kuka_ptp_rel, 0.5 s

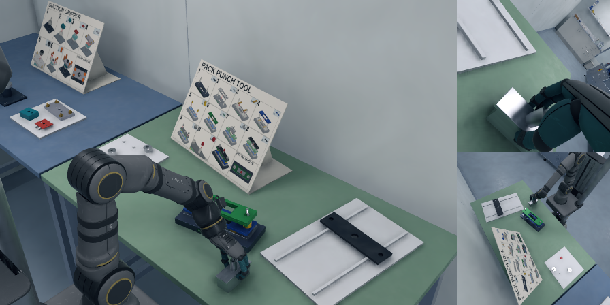R joints 1 -2 0 136 -47 54 118, 350 -108 40, 0 0 -100, 4 -100 0, 30, tips 13 17 104, 20 60 105, 5 61 105. Torso joints 496. Base. Camera -319 -734 1013, 60 57 -56, 69 -73 -1

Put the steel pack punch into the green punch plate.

PTP_REL {A1 -0.99, A2 -6.62, A3 0.29, A4 -5.79, A5 4.56, A6 6.67, A7 -12.94}
GRIP(15.4)
SET_thumb({thumb_x -0.1, thumb_y 3.6, thumb_z -2.2})
SET_index({index_x -0.4, index_y -3.3, index_z -1.1})
SET_middle({middle_x -0.2, middle_y -3.5, middle_z -1.5})
